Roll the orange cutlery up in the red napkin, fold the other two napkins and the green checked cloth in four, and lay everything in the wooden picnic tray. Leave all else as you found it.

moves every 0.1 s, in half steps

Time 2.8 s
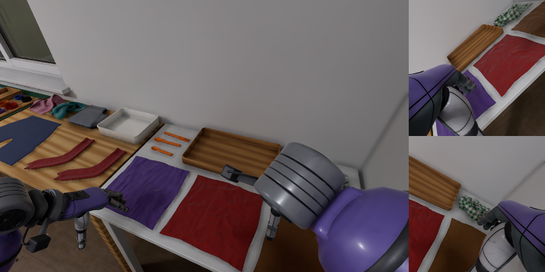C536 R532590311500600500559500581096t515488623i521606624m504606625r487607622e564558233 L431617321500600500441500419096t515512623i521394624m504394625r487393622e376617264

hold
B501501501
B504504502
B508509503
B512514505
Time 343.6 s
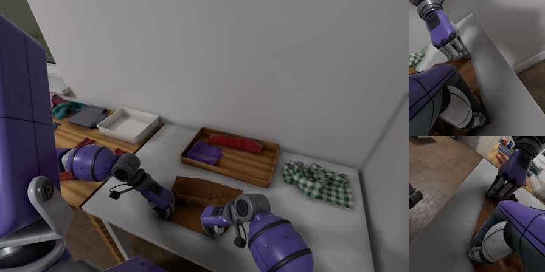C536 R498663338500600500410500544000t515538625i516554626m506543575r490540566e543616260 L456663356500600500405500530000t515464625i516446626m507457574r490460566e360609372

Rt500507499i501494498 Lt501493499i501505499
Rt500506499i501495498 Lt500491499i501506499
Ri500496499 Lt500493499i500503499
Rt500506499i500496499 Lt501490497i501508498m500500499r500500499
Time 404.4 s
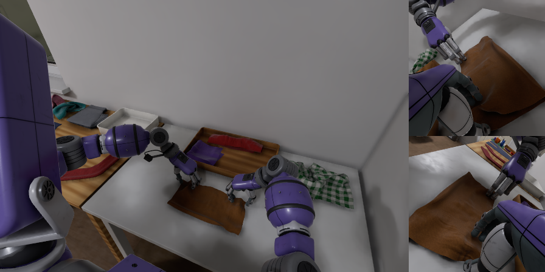C536 R524661367498600501409498541040t515519624i524574625m506575625r490540566e536618289 L475661389502600499409502541041t515481624i524425626m506425626r490460566e385606376

R504500498499500498500e504492498 L496500502501500502500
hold
L498500501
hold
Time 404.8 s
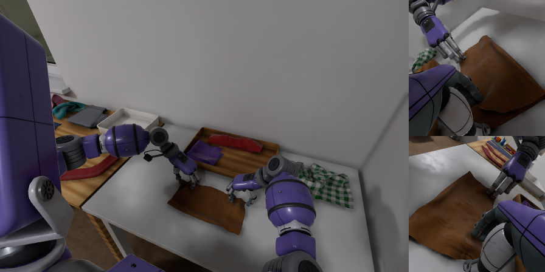C536 R525661367499600500409499541040t515519624i524574625m506575625r490540566e536617289 L474661390501600499409501541041t515481624i524425626m506425626r490460566e385605376

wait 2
R500498500 L500498500
R500496500 L500496500
R502494499 L498494501
R502490499 L498490501
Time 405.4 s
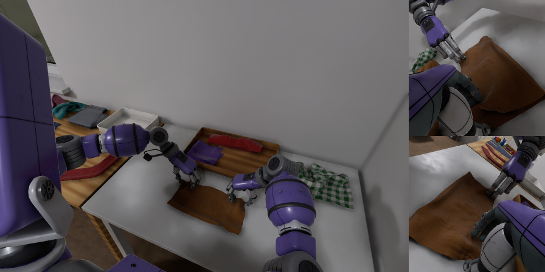C536 R525661367499600500409499541040t515519624i524574625m506575625r490540566e536617289 L474661390501600499409501541041t515481624i524425626m506425626r490460566e385605376

R502486499 L498488501
R504484498 L496484502
R505482496 L496480502
R504478494 L496476500
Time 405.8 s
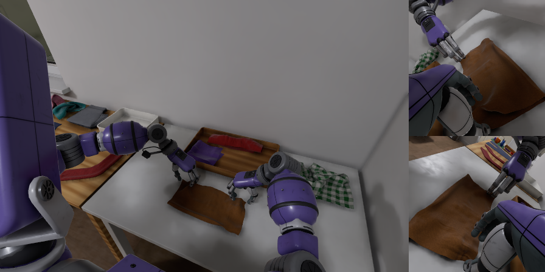C536 R526657367499600501409498541040t515519624i524574625m506575625r490540566e537616289 L474657390501600499409501541041t515481624i524425626m506425626r490460566e384604377

R504472494 L493472499
R504466494 L491468499
R506464493 L491464499
R505464491 L490464498
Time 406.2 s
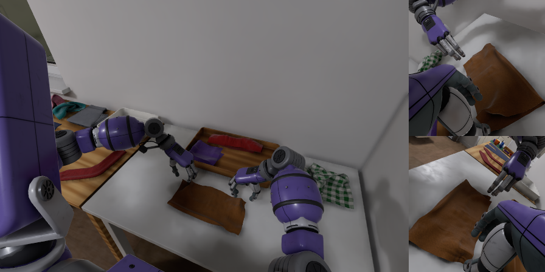C536 R527650365499600500409499541040t515519624i524574625m506575625r490540566e538613288 L472650390501600499409502541041t515481624i524425626m506425626r490460566e382601377

R503468492 L490468498
R504474494 L493474499
R503484497 L496484500
R501490497 L498490501
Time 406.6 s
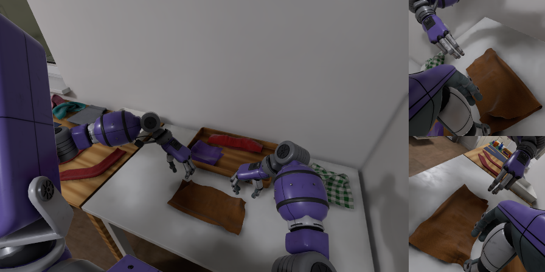C536 R527645364499600500409499542040t515519624i524574625m506575625r490540566e540611287 L470645389501600500409501541041t515481624i524425626m506425626r490460566e380598378

R499494498 L500494500
hold
hold
hold
R506498498 L501500497t500505500i500496500m500495500e501492502
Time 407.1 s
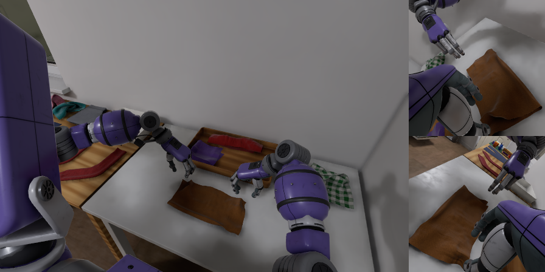C536 R527644364499600500409499541040t515519624i524574625m506575625r490540566e540611287 L470644389501600499409501541041t515481624i524425626m506425626r490460566e380598378

R510494494500504500500 L504500494
R517488489501508502500 L509500490
R525484481501512502500 L515500483
R533478475501516502500 L519500479i500499500
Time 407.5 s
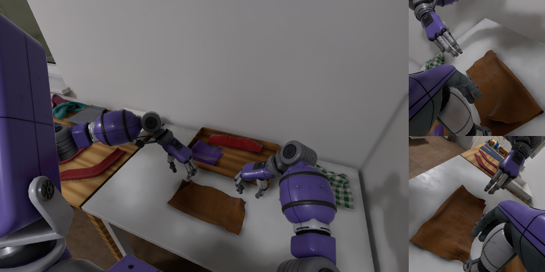C536 R531642361498600501411498546040t515519624i524574625m506575625r490540566e541610283 L472644387501600499409501541050t515486624i524421626m506420626r490460566e381597378

R538474471501520502500 L525500477501500502500
R536474472501524502500e519480451 L528502473
R531478472501528502500e517482447 L530502472
R526480474503530503500 L531506472
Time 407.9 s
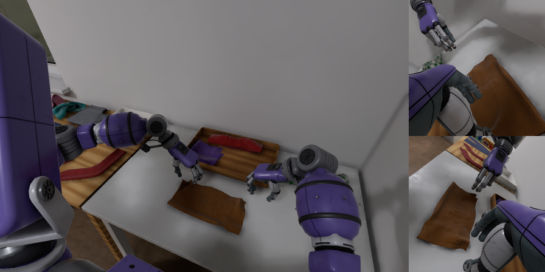C536 R538636355497600502421496561040t515519624i524574625m506575625r490540566e545607273 L478644381500600500409500541050t515486624i524421626m506420626r490460566e385597378

R520484476503530503500 L532508473
R520484474503534503500 L533510471
R518486475503534503500 L534510473
R516484476503534503500 L535512470e532500498
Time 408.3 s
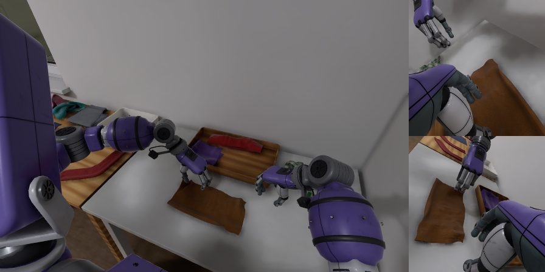C536 R542633350496600506438493578040t515519624i524574625m506575625r490540566e547604261 L485646375500600500409500541051t515486624i524421626m506420626r490460566e391598377

R517486478503532503500 L534512473e529500497
R515488479503532503500 L533512475e528502495
R513488479503532503500 L529512477
R512488482503532501500 L523518482
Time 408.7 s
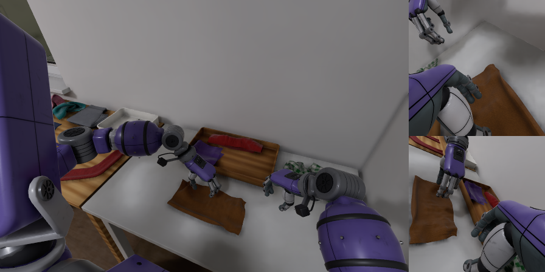C536 R545630346496600509457490590040t515519624i524574625m506575625r490540566e547599249 L491648370500600500409500541051t515486624i524421626m506420626r490460566e398598376

R510490487504530500500 L516522487
R508492492505528502500 L510524492
R507494495505526502500 L505526496
R507494495504526500500 L503528497
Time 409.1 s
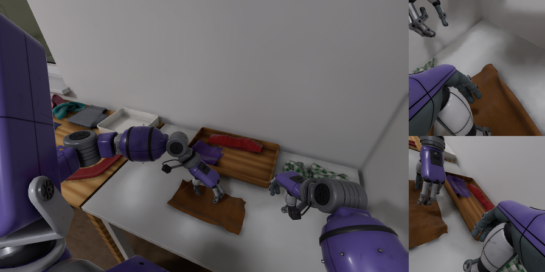C536 R547628343497599513480487597040t515519624i524574625m506575625r490540566e546594242 L494654368500600500409500541051t515486624i524421626m506420626r490460566e400601375

R505494496504524500500 L501528497
R506494498504520500500 L502524499
R504496498503516501500 L502518499
R502498499503512501500 L501514497
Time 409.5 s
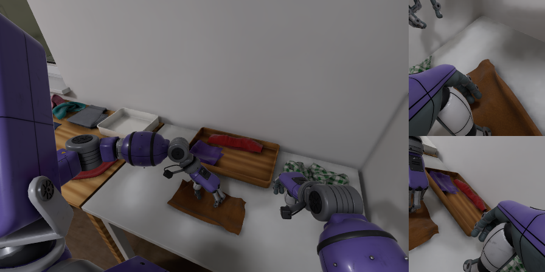C536 R549627343499599516496484599040t515519624i524574625m506575625r490540566e546590238 L495659367500600500409501541051t515486624i524421626m506420626r490460566e401604374

R502498499502508499500 L500508500
hold
R500500500 L500500500
hold
hold
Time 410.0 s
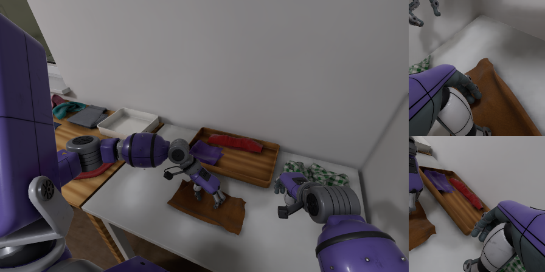C536 R549626343500599517499483599040t515519624i524574625m506575625r490540566e545589237 L495660367500600500409501541051t515486624i524421626m506420626r490460566e401605374

hold
L500502500
L501504502
L501506502
L500506500
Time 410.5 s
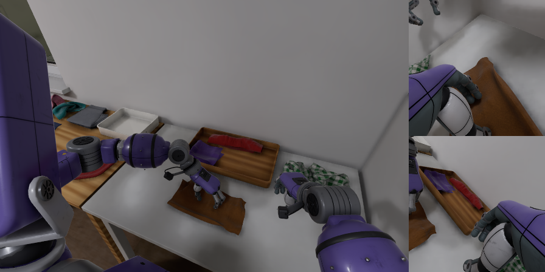C536 R549626343500599517499483599040t515519624i524574625m506575625r490540566e545589237 L495661367500600500409501541051t515486624i524421626m506420626r490460566e401605374

L498506501
hold
L501504502
L500502500
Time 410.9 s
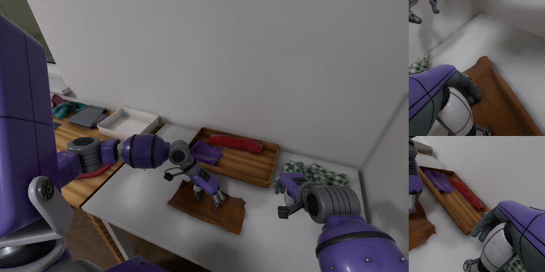C536 R549626343500599517499483599040t515519624i524574625m506575625r490540566e545589237 L495662368500600500409501541051t515486624i524421626m506420626r490460566e401606374

hold
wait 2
L500502500
L500504500
L500506500
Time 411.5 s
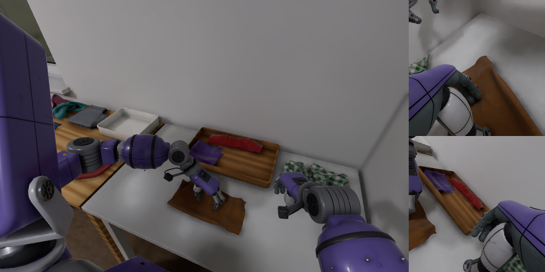C536 R549626343500599517499483599040t515519624i524574625m506575625r490540566e545589237 L495662367500600500409501541051t515486624i524421626m506420626r490460566e401606374

L500508500
L500508500
hold
L500504500
hold
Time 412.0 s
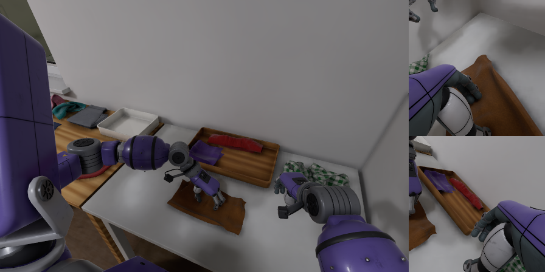C536 R549626343500599517499483599040t515519624i524574625m506575625r490540566e545589237 L495663367501600500409501541050t515486624i524421626m506421625r490460566e401607374

hold
Lt500495500i500505500m500505500
hold
Lt500495500i500506500m500505500
Lt500496500i500506500m500505500
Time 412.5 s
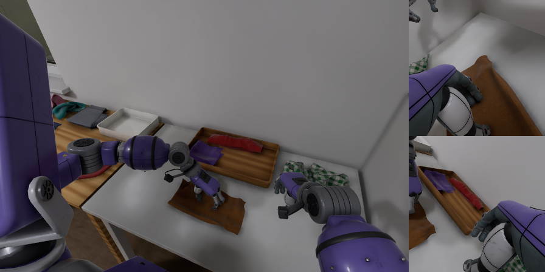C536 R549626343500599517499483599040t515519624i524574625m506575625r490540566e545589237 L495663367501600500409501541041t515482624i524426626m506426625r490460566e401607374

R500500500 Lt500496500i500506500m500505500
Lt500496500i500506500m500505500
Lt500496500i500506500m500505500
Lt500496500i500507500m500505500
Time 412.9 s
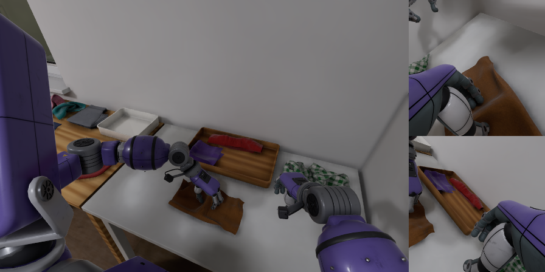C536 R549626343500599517499483599040t515519624i524574625m506575625r490540566e545589237 L495663367501600500409501541031t515478624i524432626m506432625r490460566e401607374

Lt500496500i500507500m500505500
Lt500495500i500507499m500505500
Lt500495500i499507499m500505500
Lt500495500i499506500m500505500
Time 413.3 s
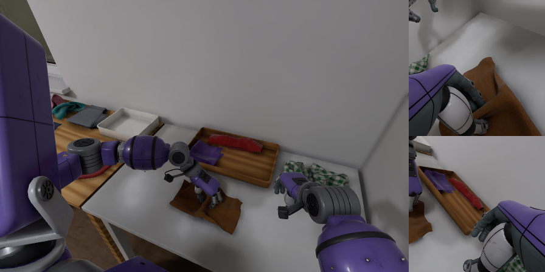C536 R549626343500599517499483599040t515519624i524574625m506575625r490540566e545589237 L495663367501600500409501541019t515473625i524441625m506439625r490460566e401607374

Lt500495500i500505500m500505500
Lt500495500i500505500m500505500
Lt500494500i500506500m500505500
Lt500494500i500506500m500505500
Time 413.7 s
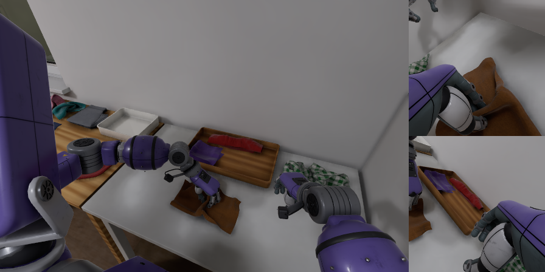C536 R549626343500599517499483599040t515519624i524574625m506575625r490540566e545589237 L495663367501600500409501541009t515469625i524446626m506445625r490460566e401607374

Lt500493499i500506499m500505500
Lt500492499i500506498m500505500
Lt500492499m500505500
Lt501497499m500505500
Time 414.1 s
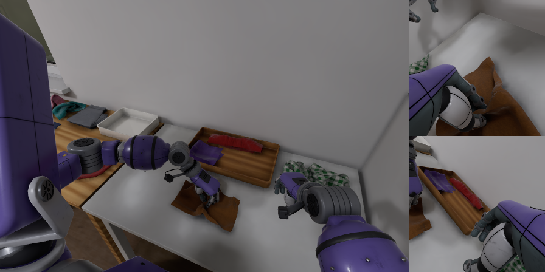C536 R549626343500599517499483599040t515519624i524574625m506575625r490540566e545589237 L495663367501600500409501541002t514467625i525451625m507449626r490460566e401607374

Lt502491497i498503499m499503498r500500499
Lt503481494i497507498m499507496r500500497
Lt503473491i496511496m499510494
Lt504473490r500500497
Lt505474490i496512495m497511494r500500497
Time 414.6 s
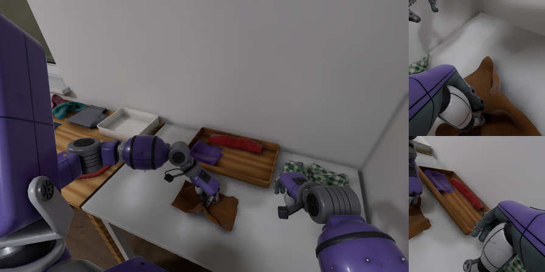C536 R549626343500599517499483599040t515519624i524574625m506575625r490540566e545589237 L495663368501600500409501541000t513464625i525452625m508450625r490460563e401607374

Lt505473490r500500497
Lm497512494r500500497
Lr500499497
Lr500499497
